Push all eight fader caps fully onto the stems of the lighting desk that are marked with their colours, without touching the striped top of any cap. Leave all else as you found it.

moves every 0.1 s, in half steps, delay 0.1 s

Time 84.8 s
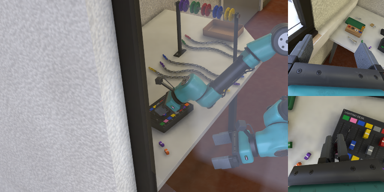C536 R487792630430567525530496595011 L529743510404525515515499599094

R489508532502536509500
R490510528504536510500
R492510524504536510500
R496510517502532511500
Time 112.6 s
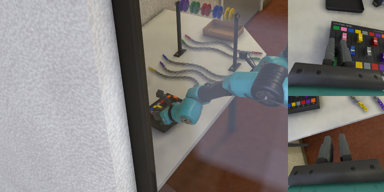C536 R570775638446569548566500575017 L484796629435546560568500574011

L497510503
L500512500
L500512500
L501516499
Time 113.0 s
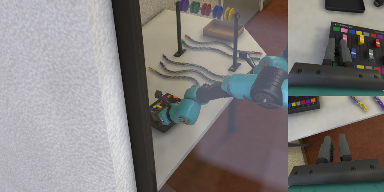C536 R570775638446569548566500575017 L483798630434546560568500574011

L501520499
L501524499
L501518499
L501506499
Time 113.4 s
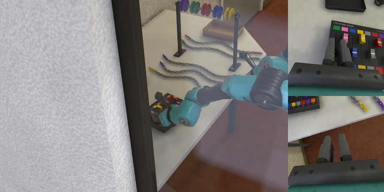C536 R570775637446569548566500575017 L483800630434545560568500574011

L500504500
L500504500
hold
hold
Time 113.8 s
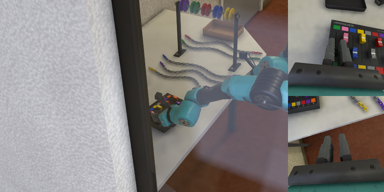C536 R570775637446569548566500575017 L483800630434546560568500574011

L501504499500500500510
L501504499500500500506
L500504500
hold
hold
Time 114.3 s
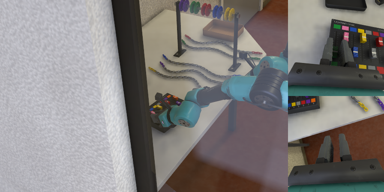C536 R570775637446569548566500575017 L483801630434546560568500574017

hold
L503482500501500501500
L504468499500500503540
L507472499498496504540
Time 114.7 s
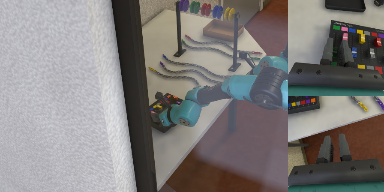C536 R570775638446569548566500575017 L484797630434545560568501574021

L513488499496494504540
L521494500494492503540
L526494498493492501500
L527494500492494500500
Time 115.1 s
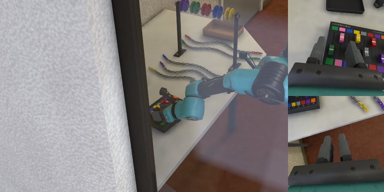C536 R570775638446569548566500575017 L488795630429545554563505577057

L531498501492496497500
L534500502492496494500
L534500499492496494500
L536502497490496492500
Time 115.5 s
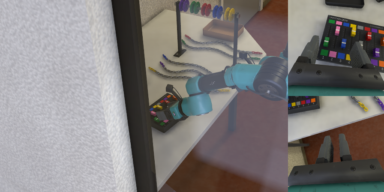C536 R570775637446569548566500575017 L495794630429551549560508579070

L537506499489498491500
L537506499489498488500
L535508500491500487500
L534510499489502485500
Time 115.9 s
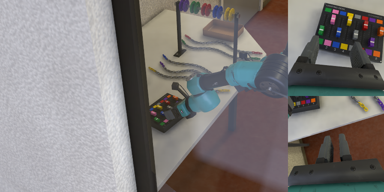C536 R570775638446569548566500575017 L502796630432560543560510580070

L534512499491502484500
L531514499492502483500
L530518497492504483500
L527520497494504481500
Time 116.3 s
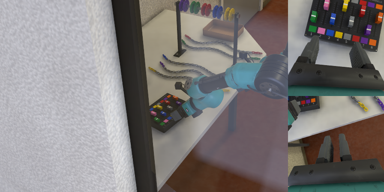C536 R570775638446569548566500575017 L509799630441570540562508578070

L524520500495506483500
L518522499497506481500
L513522499498504483500
L507516499501504489500
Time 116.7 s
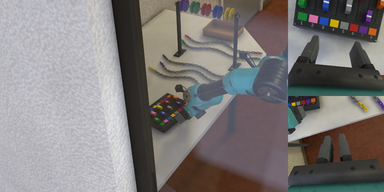C536 R570775637446569548566500575017 L514803630452579539565502576070

L506508500500504494500
L501504499
L500502500501500499500
hold
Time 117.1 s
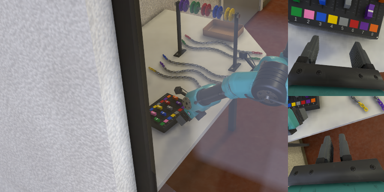C536 R570775638446569548566500575017 L514804630455580540566500575070

hold
L496516501
L491528505
L491528505
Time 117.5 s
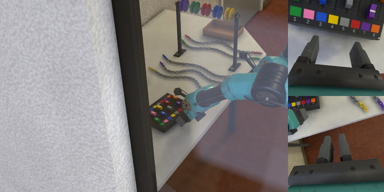C536 R570775638446569548566500575017 L513807630455580540566500575070

L494516505
L491506508
L488502514
L482500516
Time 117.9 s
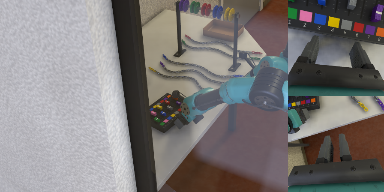C536 R570775637446569548566500575017 L511810632455580540566500575070

L478498520500500500500
L471500524
L470500527
L470498527
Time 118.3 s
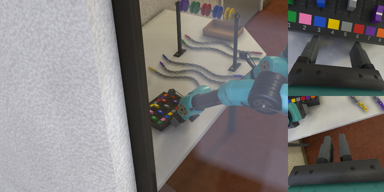C536 R570775637446569548566500575017 L507810636456580540567500574070

L472498526
L475498520
L482500516
L487500512
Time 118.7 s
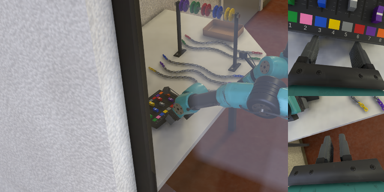C536 R570775637446569548566500575017 L502810640455580540566500575070

hold
hold
L497498503
L499496501
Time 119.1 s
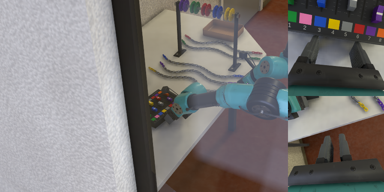C536 R570775638446569548566500575017 L502810641455580540566500575070

L507488493
L516476485501500501500
L518450484505500506500
L510422488509500510500
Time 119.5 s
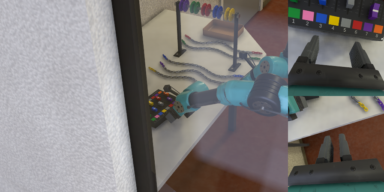C536 R570775638446569548566500575017 L505804638453578541566500575070

L502404496513500515500
L494402505516500518500
L488406511518500519500
L485418513518500519500
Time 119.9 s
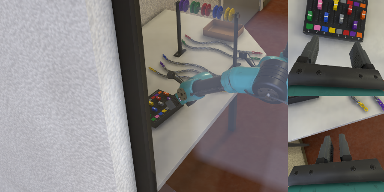C536 R570775638446569548566500575017 L504783639444566550566500575070

L488446511512500513500
L493468507508500509500
L497490503
hold
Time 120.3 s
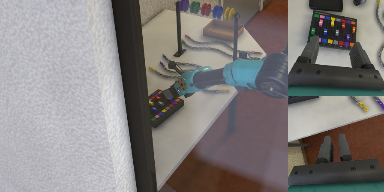C536 R570775637446569548566500575017 L502775640440558554566500575070

hold
hold
hold
hold
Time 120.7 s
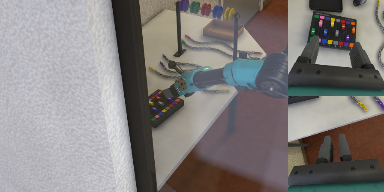C536 R570775637446569548566500575017 L502775640440558554566500575070

hold
hold
hold
hold
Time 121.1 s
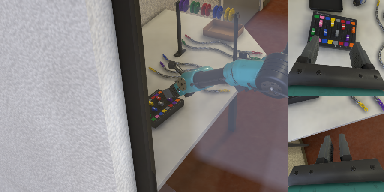C536 R570775637446569548566500575017 L502775640440559554566500575070

done
